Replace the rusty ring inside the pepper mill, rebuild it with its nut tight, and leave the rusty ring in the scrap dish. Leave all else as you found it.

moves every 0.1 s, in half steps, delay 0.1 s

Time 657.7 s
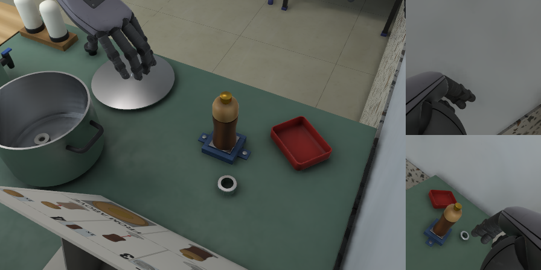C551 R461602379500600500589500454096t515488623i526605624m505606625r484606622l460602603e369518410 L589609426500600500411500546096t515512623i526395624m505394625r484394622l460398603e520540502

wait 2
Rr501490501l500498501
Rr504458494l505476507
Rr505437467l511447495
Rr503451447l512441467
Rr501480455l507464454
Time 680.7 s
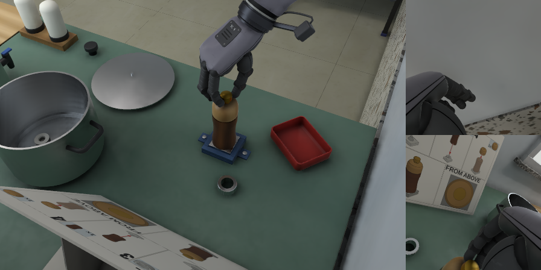C551 R507621372500600500411500454018t515528624i522562626m505559626r489540566l473537559e454559411 L584609438500600500401500514096t515512623i526395624m505394625r484394622l460398603e493540487

R502500501500440500500t501511497i499493498m500497498r500500497l500500497
R499500502500416500500t500508498i500494498
R499500502500400500500t500509497i499494498m500495498r500500497l500500497
R498500499500394500500t500510497i499493498r500500497l500500498
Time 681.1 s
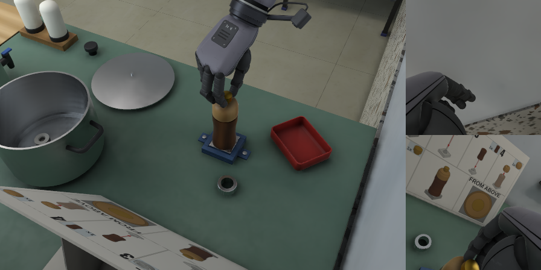C551 R507621372500600501442501418015t516531624i522561626m505560625r489540563l473537556e443561417 L584609438500600500401500514096t515512623i526395624m505394625r484394622l460398603e493540487

R500500500498396499500t500512497i499492498m500494498l500500498
R499500502499394497500t500514496i499491497r500500497l500501498
R499500502499394497500t501516495i499491497m500494497l500501498
R498500499501394498500t501515495m500493497r500501497l500501498
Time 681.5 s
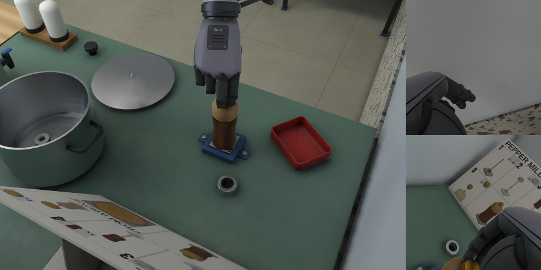C551 R507621372499600501515501401014t515531624i522561625m505559625r489540559l473538554e424562419 L584609438500600500401500514096t515512623i526395624m505394625r484394622l460398603e493540487

R498500499501394498500l500501498
R498498499499396497500r500501498
R498498499499394497500
R498498499501392498500m500494497r500501499l500501499
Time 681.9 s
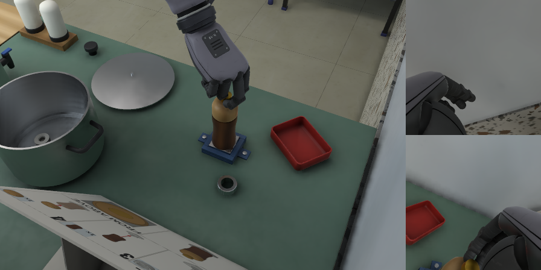C551 R507622373499600499580500440013t515531624i522560625m505559625r488542557l472539552e410561408 L584609438500600500401500514096t515512623i526395624m505394625r484394622l460398603e493540487

R500498500503394499500
R500498500503394499500
R500498500503394499500
R498498499503396499500
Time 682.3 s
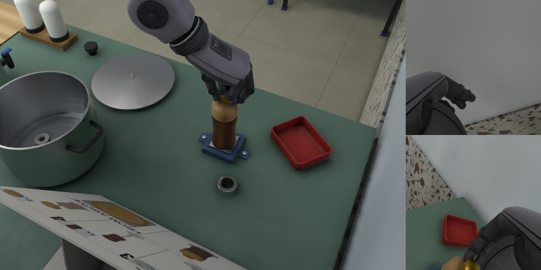C551 R507622373500600499599501513013t515531624i522560625m505559624r488542556l472540551e408557386 L584609438500600500401500514096t515512623i526395624m505394625r484394622l460398603e493540487

R499498497502394501500
R501498498502392501500
R500498500503394499500
R501498498502392501500
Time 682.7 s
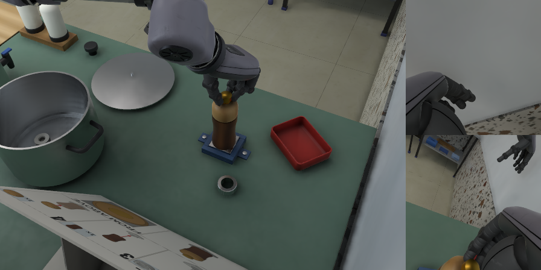C551 R507622373500600498563501578013t515531624i522560625m505559624r488542556l472540551e421555373 L584609438500600500401500514096t515512623i526395624m505394625r484394622l460398603e493540487

R501498498502392501500
R500498500502396501500
R501498498501396503500
R503498499500408504500
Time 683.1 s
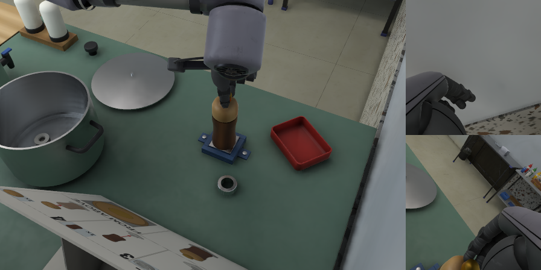C551 R507622372502600500490501599013t515532624i522560625m505559624r488542556l472540551e442556377 L584609438500600500401500514096t515512623i526395624m505394625r484394622l460398603e493540487

R502498501501422503500
R500498500501454503500
R500498500499482502500
hold
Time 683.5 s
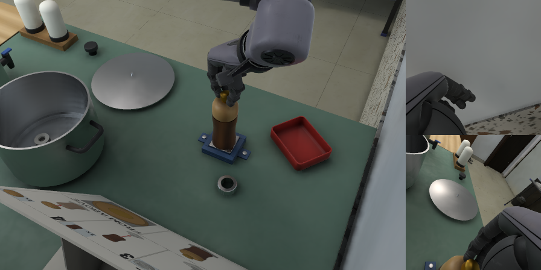C551 R507621372501600501447500585013t515532624i522561625m505559624r488542556l472540551e452556383 L584609438500600500401500514096t515512623i526395624m505394625r484394622l460398603e493540487

hold
hold
hold
Rt500507498i500495499m500497499
R502498501500504500500t500501500i500499500m500499500
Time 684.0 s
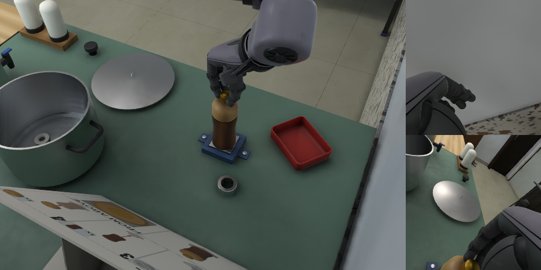C551 R507621372500600500446500584014t515531624i522561626m505559625r488542556l472540551e452556383 L584609438500600500401500514096t515512623i526395624m505394625r484394622l460398603e493540487

R500498500500530500500t500499500i500501500m500501500
R501500498500562500500
R498500496500586500500t500500499i500501500m500501500
R498500499500600500500t500499500i500501500m500501500
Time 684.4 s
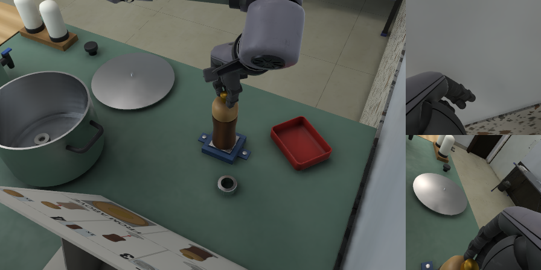C551 R508621372500600500483500598017t515529624i522563626m505561625r488542556l472540551e443556377 L584609438500600500401500514096t515512623i526395624m505394625r484394622l460398603e493540487

R497500501500604500500t500496500i500504500m500504500
R498500499501606498500t500497500i500503499m500503499
R500500500501604498500t500499500
R499500502501606498500i500502500m500502500r500499504l500499504
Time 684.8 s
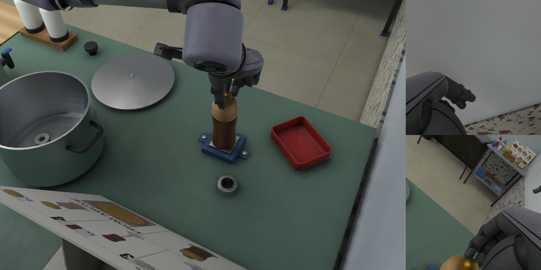C551 R507621372499600499555501584024t515526624i522566625m505564624r488542556l472540551e422555372 L584609438500600500401500514096t515512623i526395624m505394625r484394622l460398603e493540487

R499500502499608497500r500499505l501498505
R499500502499606497500m500502501r500499505l501498506
R499500502499606497500r500499505l500499504
R499500502499608497500r500499505l500500503
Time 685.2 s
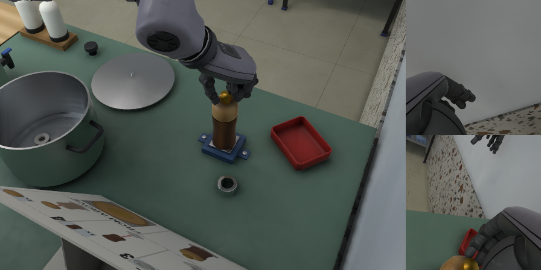C551 R507621372499600500598501522025t515527624i522567626m505566625r489541562l473538557e408557385 L584609438500600500401500514096t515512623i526395624m505394625r484394622l460398603e493540487

R499502502498608499500l500500502
R500502500497606501500
R502500501496604500500r500500501
R502500501496608500500
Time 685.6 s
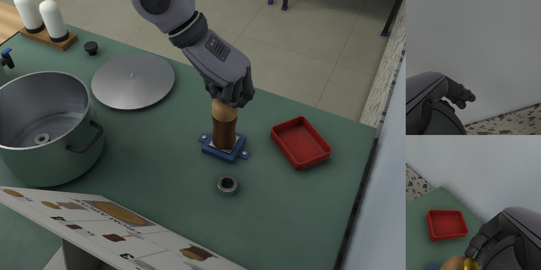C551 R507621372499600501585501447025t515527624i522567626m505567625r489540566l473538559e410561408 L584609438500600500401500514096t515512623i526395624m505394625r484394622l460398603e493540487

R501500503497606501500
R502500501497606501500
R501500498497606501500
R500500500499606502500
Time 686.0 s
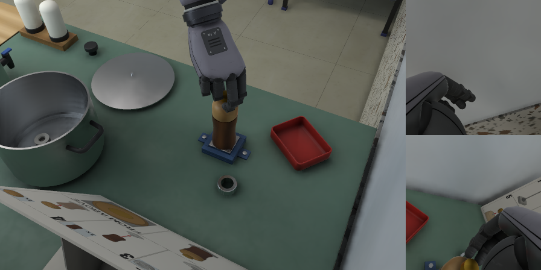C551 R507621372500600501524501403025t515527624i522567626m505567625r489540566l473538559e423562419 L584609438500600500401500514096t515512623i526395624m505394625r484394622l460398603e493540487

R500500500499606502500
R502498501498606503500
R502498501500606504500
R501498498501604503500
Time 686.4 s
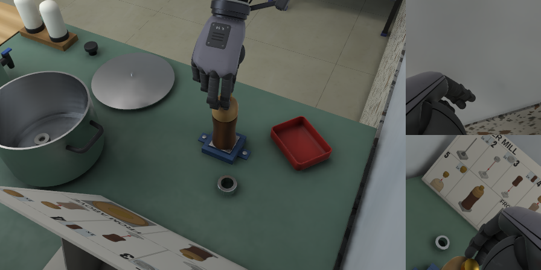C551 R508621373501600501450501414025t515527624i522567626m505567625r489540566l473538559e442561417 L584609438500600500401500514096t515512623i526395624m505394625r484394622l460398603e493540487

R498498499501596503500
R498498499500576504500
R500500500500546504500
R500500500
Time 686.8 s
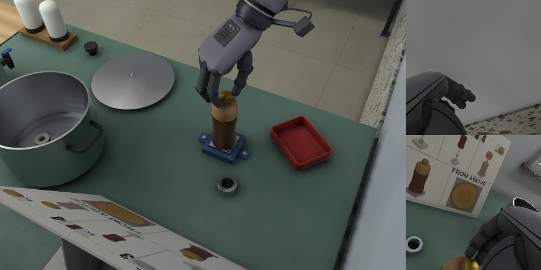C551 R508621372500600500412500453025t515527624i522567626m505567625r489540566l473538559e455559411 L584609438500600500401500514096t515512623i526395624m505394625r484394622l460398603e493540487

R497500501502504501500
hold
hold
Ri500498500m500498500
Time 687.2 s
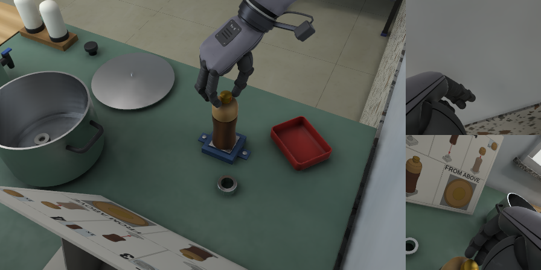C551 R507621372500600501411500454025t515527624i522567626m505567625r489540566l473538559e455559410 L584609438500600500401500514096t515512623i526395624m505394625r484394622l460398603e493540487

R500500500500498500500t500504500i499494500m500495500
Rm500495500
R500500500500500500500i499494500m500495500
Rt500498500i499494500m500495500
Ri500499499m500495500
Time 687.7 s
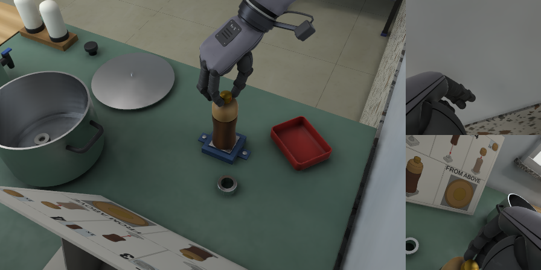C551 R507621372500600500411500454017t515529624i522562626m505561626r489540566l473538559e455559410 L584609438500600500401500514096t515512623i526395624m505394625r484394622l460398603e493540487

Rt500504499i500497498m500499499
R502502501500496500500t501512497i500495498m500498498r500500498l500500499
R502500501500470500500t501515497i499493499m500497498r500500497l500500497
R502500501500440500500t501512497i499492498m500495498r500500497
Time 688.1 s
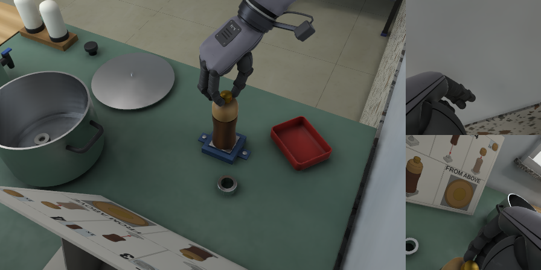C551 R507621372500600500413500451015t515530624i522561625m505560625r489540565l473538559e454559411 L584609438500600500401500514096t515512623i526395624m505394625r484394622l460398603e493540487

R499500502500414500500r500500497l500500498
R499500502498400499500t501512496i499490497m500493497r500500497l500500498
R497500501499394497500t501514496i499490497m500493497r500500497l500500498
R497500501501392498500t501515495r500500497l500500498
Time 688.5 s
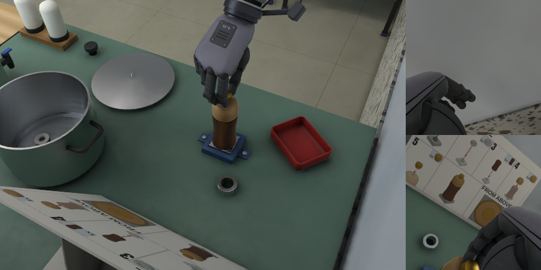C551 R508621372499600500459500409014t515531624i522560626m505559625r489540561l473538555e438562419 L584609438500600500401500514096t515512623i526395624m505394625r484394622l460398603e493540487

R498500499500392500500m500493497r500501497l500501498
R500500500498392499500r500501497l500501498
R499500502499396497500
R497500501501394498500
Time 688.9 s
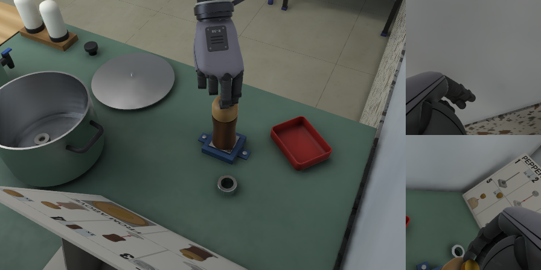C551 R508621372499600500534500406013t515531624i522560626m505559625r488541557l473539553e419562418 L584609438500600500401500514096t515512623i526395624m505394625r484394622l460398603e493540487

R498500499501394498500r500501499l500501499
R498500499501396498500
R498498499501394498500
R498500499501394498500
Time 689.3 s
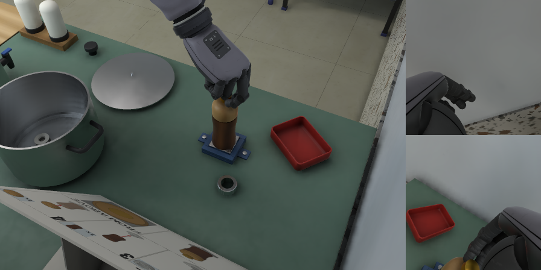C551 R507621373499600499590500456013t515531624i522560626m505559625r488542556l472539552e408560404 L584609438500600500401500514096t515512623i526395624m505394625r484394622l460398603e493540487

R498500499503394499500
R498498499502392501500
R499498497502390501500
R498500499503392499500
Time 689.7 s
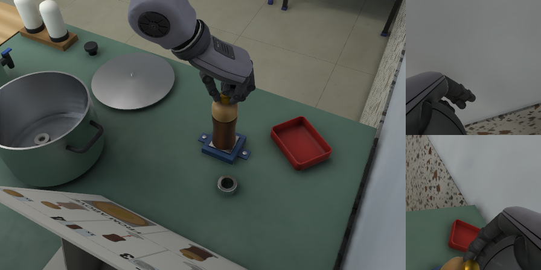C551 R507621373500600498595501532013t515531624i522560626m505559625r488542556l472539552e410556381 L584609438500600500401500514096t515512623i526395624m505394625r484394622l460398603e493540487

R499498497504394500500
R499498497502394501500
R501498498502396501500
R500500500502394501500
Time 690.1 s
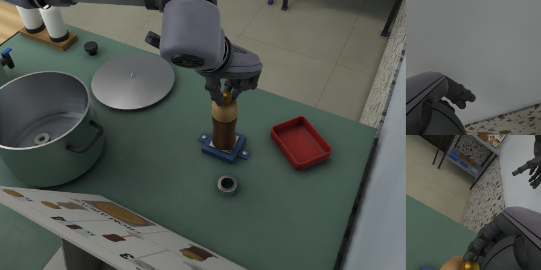C551 R507621372501600499547501588013t516531624i522560626m505559625r488542556l472539552e426555372 L584609438500600500401500514096t515512623i526395624m505394625r484394622l460398603e493540487

R501498498501390503500
R501498498501394503500
R501498498501406503500
R500498500499422502500
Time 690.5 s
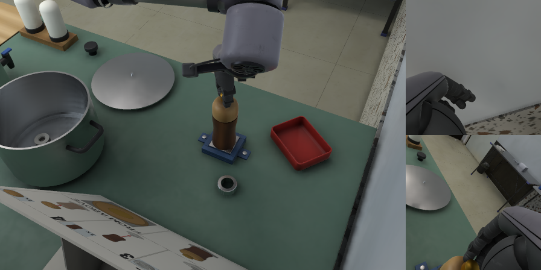C551 R507621372501600500473500596013t516531624i522560626m505559625r488542556l472539552e447556379 L584609438500600500401500514096t515512623i526395624m505394625r484394622l460398603e493540487

R502498501499452502500
hold
hold
hold
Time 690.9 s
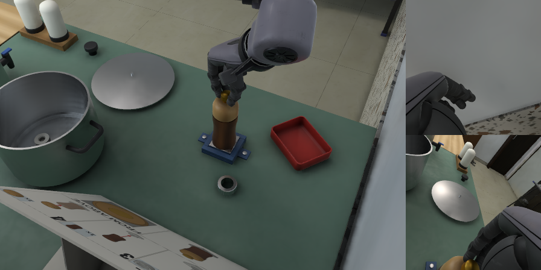C551 R507621372500600501447500585013t516531624i522560626m505559625r488542556l472539552e452556383 L584609438500600500401500514096t515512623i526395624m505394625r484394622l460398603e493540487

hold
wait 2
R503498499
hold
hold
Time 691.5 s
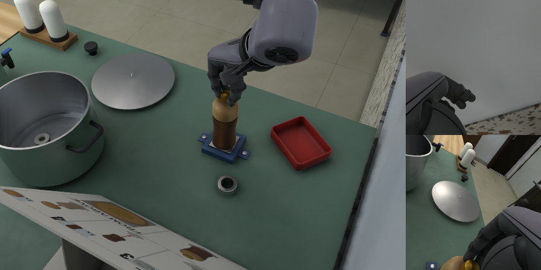C551 R507621372500600500447500585013t516531624i522560626m505559625r488542556l472539552e453556383 L584609438500600500401500514096t515512623i526395624m505394625r484394622l460398603e493540487

Rt500515495i499490496m500494497r500501500l500501499
hold
Rt500508498i500495499m500497499
R500498500500498500500t501500500i500500501m500500501r500499500l500499501
R500498500500514500500i500501500m500501500
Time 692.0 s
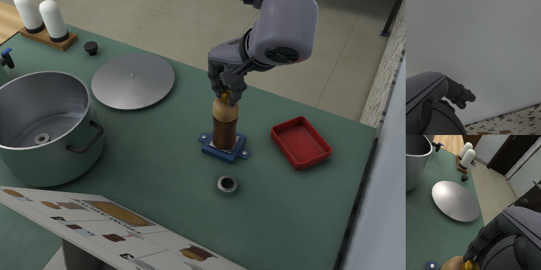C551 R507621372500600500447500585014t515530624i522560626m505559625r488543556l472540551e453556383 L584609438500600500401500514096t515512623i526395624m505394625r484394622l460398603e493540487

R500500500498546499500t500499500
R498502499500574500500i500501499m500501499
R498500499500594500500t500499500
R499500497500602500500t500496500i500504500m500504500
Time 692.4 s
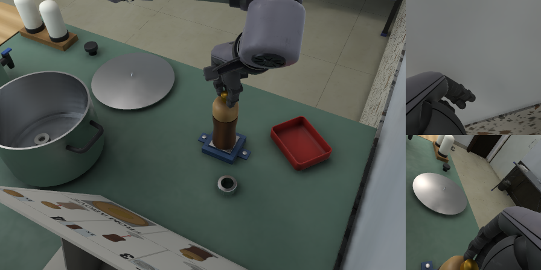C551 R508621372500600499482501598018t515529624i522563626m505561625r488542556l472539552e440556376 L584609438500600500401500514096t515512623i526395624m505394625r484394622l460398603e493540487

R498500499501606498500m500504500
R497500501501608498500t500499500i500503500
R499500502501604498500r500500501l500500501
R499500502501606498500t500502500i500502500m500502500r500499505l500499504
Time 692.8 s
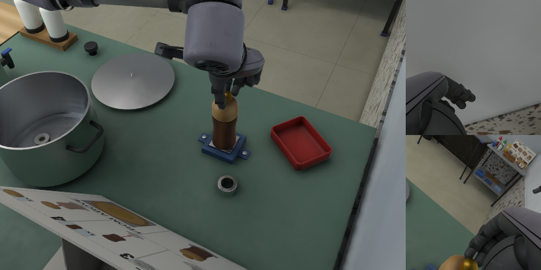C551 R507621372499600499555501583025t515526624i522566626m505565625r488542556l472539552e420555373 L584609438500600500401500514096t515512623i526395624m505394625r484394622l460398603e493540487

R499500502499606497500t500501500i500501500r500498506l500499505
R499502502499606497500r500498506l500499505
R499502502499606497500r500499505
R499500502498608499500l500499502
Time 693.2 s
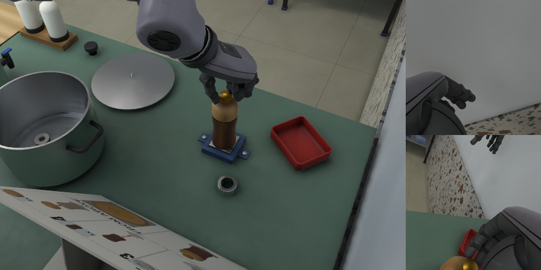C551 R508621372499600501598501521025t515527624i522567626m505567625r489540563l473538558e407558388 L584609438500600500401500514096t515512623i526395624m505394625r484394622l460398603e493540487

R499500502496606500500r500500502
R500500500496606500500l500500501
R502502501497606501500
R500502500497606501500
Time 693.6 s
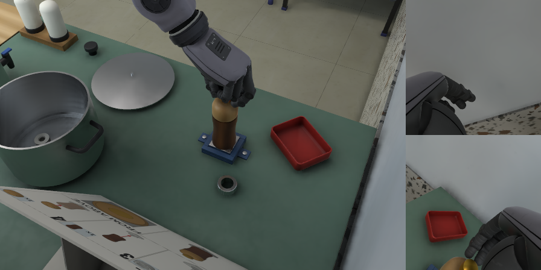C551 R507621372500600501585501447025t515527624i522567626m505567625r489540565l473538559e411561410 L584609438500600500401500514096t515512623i526395624m505394625r484394622l460398603e493540487

R502500501497608501500
R500500500497606501500
R500500500497606501500
R500500500498606503500
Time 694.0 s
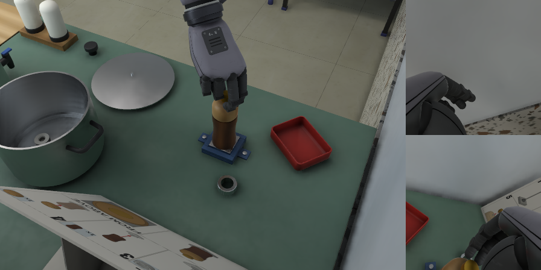C551 R507621372501600501523501403025t515527624i522567626m505567625r489540566l473538559e425562419 L584609438500600500401500514096t515512623i526395624m505394625r484394622l460398603e493540487

R502500501498606503500
R502498501499606502500
R499498502501606503500
R498500499500598504500
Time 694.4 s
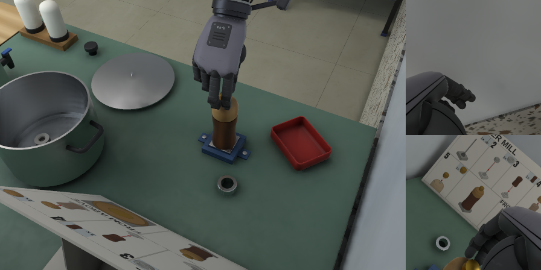C551 R508621372502600500449501414025t515527624i522567626m505567625r489540566l473538559e445561416 L584609438500600500401500514096t515512623i526395624m505394625r484394622l460398603e493540487

R500500500500586504500
R498498499501562503500
R497498501501532503500
hold
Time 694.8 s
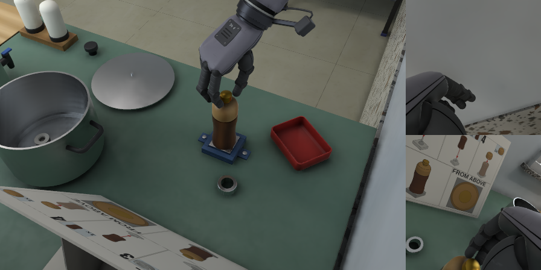C551 R508621372501600500412501453025t515527624i522567626m505567625r489540566l473538559e455559411 L584609438500600500401500514096t515512623i526395624m505394625r484394622l460398603e493540487

R499500502502500501500
hold
hold
hold
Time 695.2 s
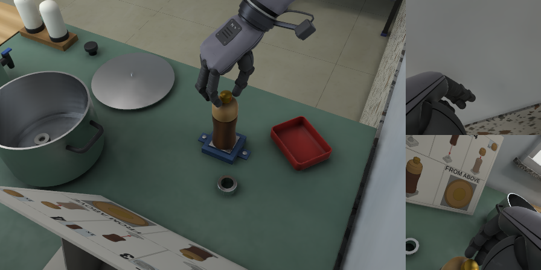C551 R507621372500600500411500454025t515527624i522567626m505567625r489540566l473538559e455559410 L584609438500600500401500514096t515512623i526395624m505394625r484394622l460398603e493540487

hold
R500502500
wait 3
Rt500502500i500495499m500497500
Rt500504500i499493499m500496500
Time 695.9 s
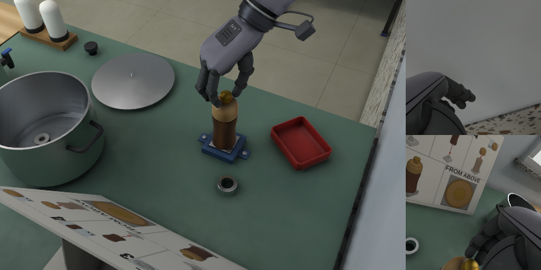C551 R507621372500600500411500454024t515527624i522566626m505566625r489540566l473538559e455559410 L584609438500600500401500514096t515512623i526395624m505394625r484394622l460398603e493540487

Rm500495500
Rt499504500i500496500m500495500
Rt500499500i500501500m500495500
Rt500498500m500495500
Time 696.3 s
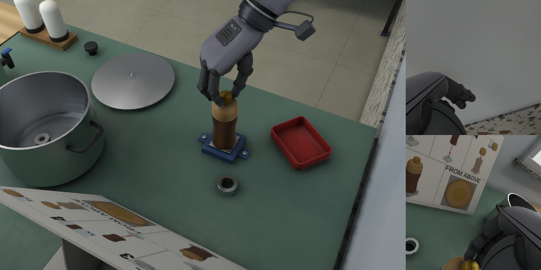C551 R507621372500600500411500454017t515529624i522563625m505560626r489540566l473538559e455559410 L584609438500600500401500514096t515512623i526395624m505394625r484394622l460398603e493540487

Rt501506499i500497499m500498499
R502500501500496500500t501512497i499493498m500496497r500500497l500500497
R502500501500470500500t500508498i500495499m500498498
R500500500500440500500t500508498i500495499m500496498r500500497
R497500501500416500500t500509498i500494499m500495498r500500497l500500498
